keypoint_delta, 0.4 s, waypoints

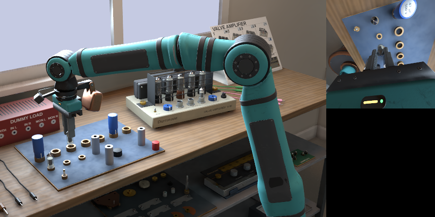R -297 642 1289, 0 100 0, -62 0 79, 19. Camera 762, 0 40 92, 100 -1 0

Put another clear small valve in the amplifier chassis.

R615467609487501514512501485
